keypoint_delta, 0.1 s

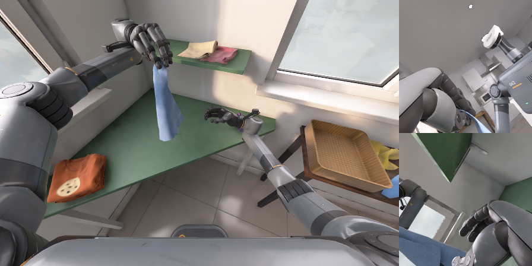R 51 424 445, -86 -18 -48, -49 0 87, 34, tips 16 21 123, 26 72 125, 6 72 125, -15 72 121. L -108 160 382, 56 59 -59, -41 81 42, 0, tips 10 -40 123, 23 -44 122, 6 -51 127, -13 -48 121. Base. Head 0 50. Camera 1397, 0 77 64, 100 0 0

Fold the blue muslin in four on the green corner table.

R500500500498500504502500496t499500500i500500500m500500500r500500500 L501501500500498499500498500t510472487i499511494m500512493r500500500 B500500500
